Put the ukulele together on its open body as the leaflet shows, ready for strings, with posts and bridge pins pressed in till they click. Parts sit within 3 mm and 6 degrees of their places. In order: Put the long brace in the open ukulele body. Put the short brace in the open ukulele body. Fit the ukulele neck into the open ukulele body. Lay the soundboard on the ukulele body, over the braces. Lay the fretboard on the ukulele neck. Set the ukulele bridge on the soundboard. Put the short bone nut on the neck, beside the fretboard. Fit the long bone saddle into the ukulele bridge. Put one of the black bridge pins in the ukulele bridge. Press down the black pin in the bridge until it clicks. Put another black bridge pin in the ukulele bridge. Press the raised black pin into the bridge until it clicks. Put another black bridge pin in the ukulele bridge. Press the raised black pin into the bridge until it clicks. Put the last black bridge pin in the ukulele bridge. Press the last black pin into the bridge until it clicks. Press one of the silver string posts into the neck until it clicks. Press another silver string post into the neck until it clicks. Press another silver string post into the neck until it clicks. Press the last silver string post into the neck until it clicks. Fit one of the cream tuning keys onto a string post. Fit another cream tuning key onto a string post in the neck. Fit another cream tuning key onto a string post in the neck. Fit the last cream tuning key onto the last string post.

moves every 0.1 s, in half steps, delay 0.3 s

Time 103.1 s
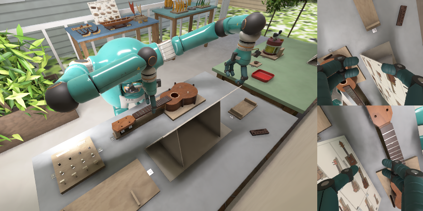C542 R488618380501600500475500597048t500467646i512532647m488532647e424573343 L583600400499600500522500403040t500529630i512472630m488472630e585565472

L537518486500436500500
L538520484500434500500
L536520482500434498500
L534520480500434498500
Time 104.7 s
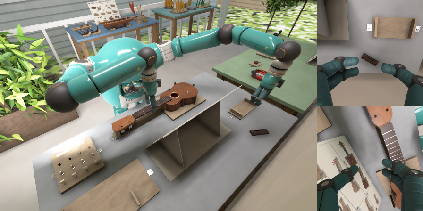C542 R488618380501600500475500597048t500467646i512532647m488532647e424573343 L612620382499600500578500562040t500529630i512472630m488472630e584567452

L523554469500434498500e491522459
L521558471500436500500
L517562476500440500500
L512566479500446498500
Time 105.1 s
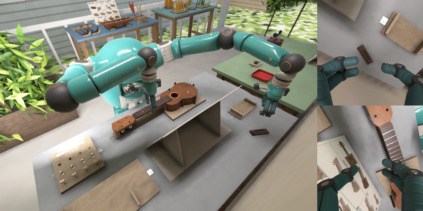C542 R488618380501600500475500597048t500467646i512532647m488532647e424573343 L617629376500600500538500592040t500529630i512472630m488472630e582570443

L510570483498464498500
L507570487498482498500
L505554491
L504534496500496500500
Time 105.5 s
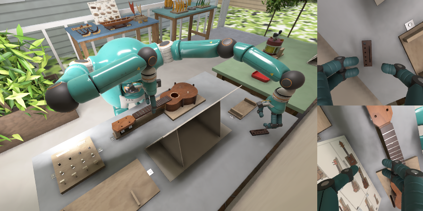C542 R488618380501600500475500597048t500467646i512532647m488532647e424573343 L620644371500600501496499600040t500529630i512472630m488472630e581578434

L500516498
L500506500
hold
hold
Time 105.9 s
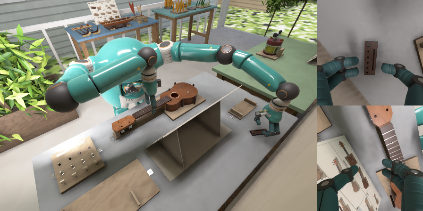C542 R488618380501600500475500597048t500467646i512532647m488532647e424573343 L621654369500600500490500599040t500529630i512472630m488472630e580584431

L502512502
L504522502
L502526500
L500524500
L500520500
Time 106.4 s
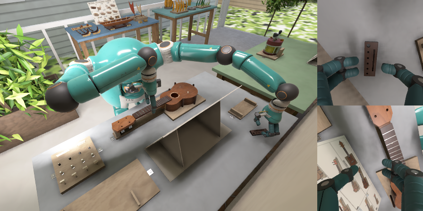C542 R488618380501600500475500597048t500467646i512532647m488532647e424573343 L622655369500600500490500599040t500529630i512472630m488472630e580585431

L500516500
L500510500
hold
hold
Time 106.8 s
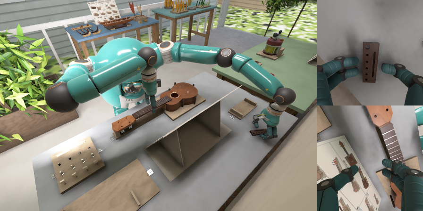C542 R488618380501600500475500597048t500467646i512532647m488532647e424573343 L622661369500600500490500599040t500529630i512472630m488472630e580588430

Lt500495500i500505501m500505501
hold
Lt500495500i500505500m500505500
Li500505500m500505500
Lt500498500i500505500m500505500
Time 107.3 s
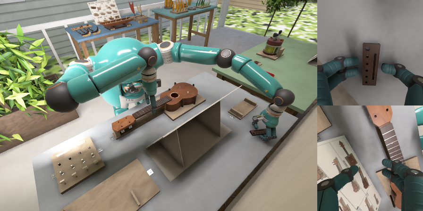C542 R488618380501600500475500597048t500467646i512532647m488532647e424573343 L622662369500600500490500599038t500528630i512473630m488473630e580589430

Lt500498500i500505500m500505500
Lt500497500i500505500m500505500
Lt500500499i500501499m500501499
Lt500498498i500502498m500502498
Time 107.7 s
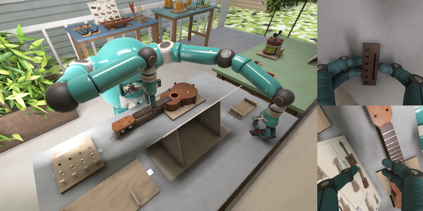C542 R488618380501600500475500597048t500467646i512532647m488532647e424573343 L622662369500600500490500599027t500523630i512479631m488479631e580588430

L500502500t500497498i500502498m500502498
hold
Lt500496498i500503499m500503499
hold
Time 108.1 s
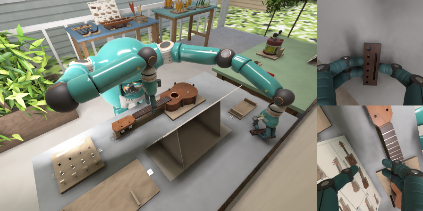C542 R488618380501600500475500597048t500467646i512532647m488532647e424573343 L622662369500600500490500599025t500523629i512481630m488481630e580588430

Lt500496499
Li500504499m500504499
R500494500 L500492500
R500478500e496478504 L502474500498500498500e496476500
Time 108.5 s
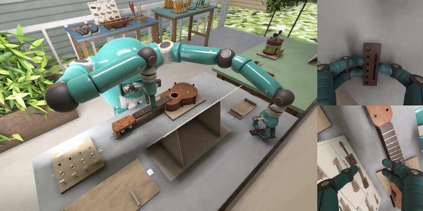C542 R488618380501600500475500597048t500467646i512532647m488532647e424573343 L622662369500600500490500599024t500522629i512481630m488481630e580589430

R500460502498500498500e493454509 L502456500e492460499
R498450502e491442513 L500444498e485458496
R498452500e491448513 L498448500500500500500e485464492
R500454500e492448515 L500454498e481466488
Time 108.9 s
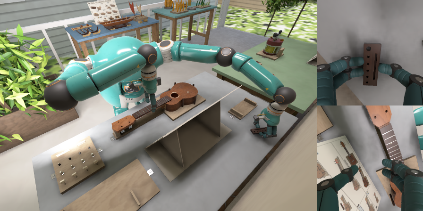C542 R488614380502600500475501597048t500467646i512532647m488532647e424571343 L622658369501600499490501599024t500523629i512482630m488482630e580586430

R500468500e491456513 L500472502e474484481
R500490498502500502500e493474509 L498496504502500502500e473508475
R502502498 L498508502e484512482
L498512500e497508492
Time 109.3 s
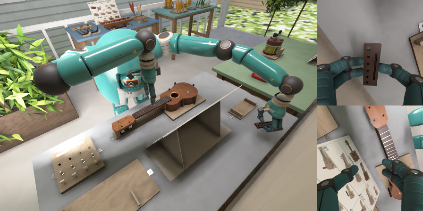C542 R488603380502600499475501597048t500467646i512532647m488532647e422558346 L622647369501600499490501599024t500523629i512482630m488482630e577577428

R500500500 Le504498500
L502494500
hold
B496501502
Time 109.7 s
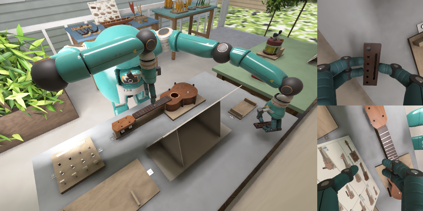C542 R488603380501600500475500597048t500467646i512532647m488532647e421556348 L622648369500600500490500599024t500523629i512482630m488482630e573579425

B485505506
B472510511
L501494508500500500500 B459514515
L501494508 B450517518
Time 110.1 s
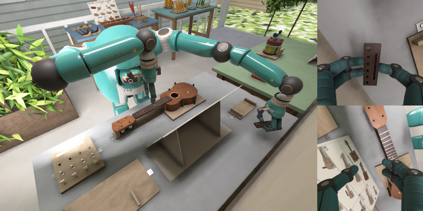C542 R489604381501600500475500597048t500467646i512532647m488532647e421555348 L622648371500600500489500599024t500523629i512482630m488482630e573578426

B445518520
B445518521
B449517519
B456515516
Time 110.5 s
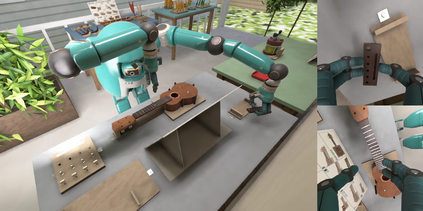C542 R490603403501600500470500595048t500467646i512532647m488532647e424555364 L624648400500600500484500599024t500523629i512482630m488482630e572579448

B467511513
B480507508
hold
hold
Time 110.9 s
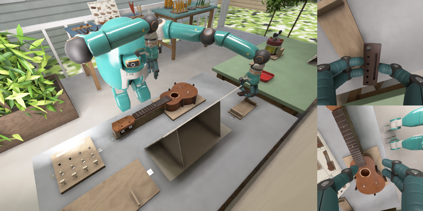C542 R490603429501600500465501594048t500467646i512532647m488532647e427555387 L624647433500600500479500598024t500523629i512482630m488482630e569579479

hold
hold
hold
hold
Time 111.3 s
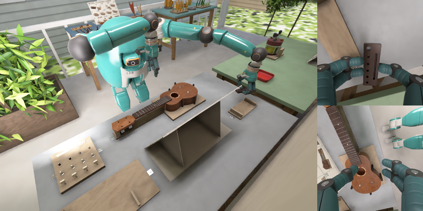C542 R490603432501600500464500593048t500467646i512532647m488532647e427555392 L624648437500600500478500598024t500523629i512482630m488482630e569579486

hold
hold
hold
hold
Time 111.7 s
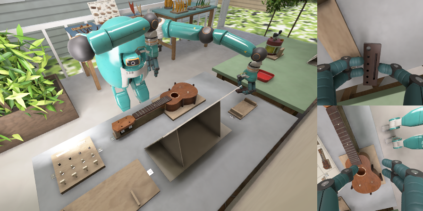C542 R490603432502600500464500593048t500467646i512532647m488532647e427555392 L624647437500600500478500598024t500523629i512482630m488482630e569579486

L500500500e493506493
Le488510487
Le486510485
Le484514482
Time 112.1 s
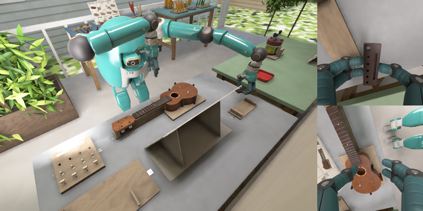C542 R490603432501600500464500593048t500467646i512532647m488532647e427555392 L624648437500600500478500598024t500523629i512482630m488482630e569579486

Le481518478
L500498500
hold
hold
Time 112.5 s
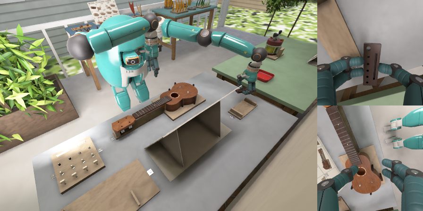C542 R490603432501600500464500593048t500467646i512532647m488532647e427554392 L624648437500600500478500598024t500523629i512482630m488482630e566581483

hold
L496488498500504500500e517466526
L488476499500508500500e532442547
L484470502500516500500
L480476502500534500500
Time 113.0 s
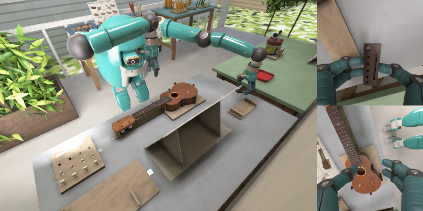C542 R490603432501600500464500593048t500467646i512532647m488532647e427554392 L624647437500600500478500598024t500523629i512482630m488482630e564583481

L476480501500550500500
L466478500498560500500
L458478501500566502500
L456480503500568502500
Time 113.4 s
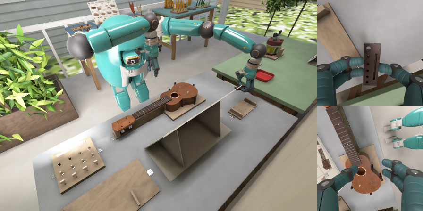C542 R490603432501600500464500593048t500467646i512532647m488532647e427554392 L621642437500600500493500600024t500523629i512482630m488482630e570572490

L454486501500566502500
L454488501500566500500
L454490501500566500500
L454488501500566502500
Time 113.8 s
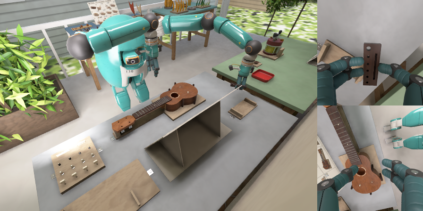C542 R490603432501600500464500593048t500467646i512532647m488532647e427554392 L612638437500600500541500591024t500523629i512482630m488482630e573563499

L452490502500568502500
L450492502500568502500
L448490500500566500500e500482514
L446492500500566500500
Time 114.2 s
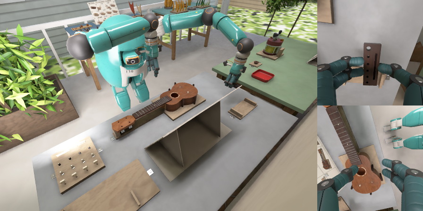C542 R490603432501600500464500593048t500467646i512532647m488532647e427554392 L602635438500600500580500560024t500523629i512482630m488482630e574559505

L446494502500566502500
L444494502500566502500
L446494502500566500500
L446494500500566500500
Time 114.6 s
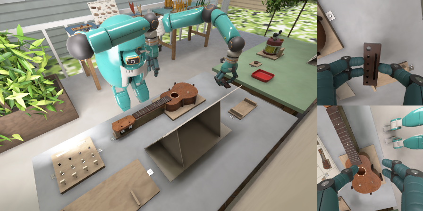C542 R490603432502600500464500593048t500467646i512532647m488532647e427554392 L591633438501600500599499512024t500523629i512482630m488482630e574556509

L444496500500568502500
L444496502500568502500e498490498
L444498502500566500500
L444498500500566500500
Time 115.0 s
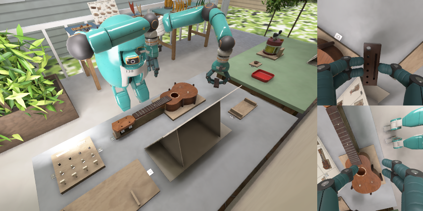C542 R490603432501600500464500593048t500467646i512532647m488532647e427554392 L578632438500600499593499462024t500523629i512482630m488482630e574555511

L448496500500566502500
L448500502502566502500
L450502502500566500500
L450502500500568500500
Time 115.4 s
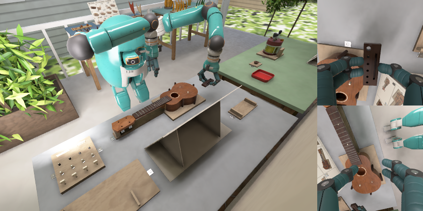C542 R490603432501600500464500593048t500467646i512532647m488532647e427554392 L566631439500600499562499421024t500523629i512482630m488482630e574554511

L452502502500568500500e497498488
L454502501500566500500e494494485
L456504501500566502500
L456510501500566502500
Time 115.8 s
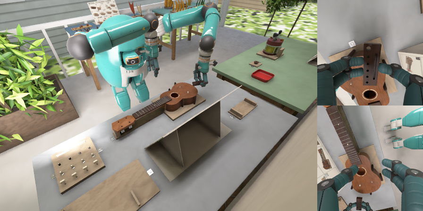C542 R490603432501600500464500593048t500467646i512532647m488532647e427554392 L555631439500600500515500401024t500523629i512482630m488482630e574554509

L458510501500566500500
L460512501500564500500
L462514500500560500500
L472516501500550500500e496506484
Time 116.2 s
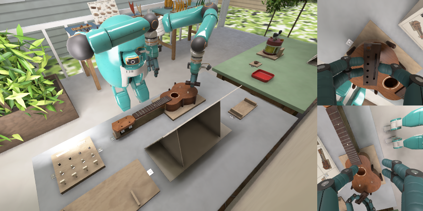C542 R490603432501600500464500593048t500467646i512532647m488532647e427554392 L544633439500600500464500407024t500523629i512482630m488482630e573554506

L480520500500538500500e496504486
L484524500500524502500
L488524501500512502500
L496512500
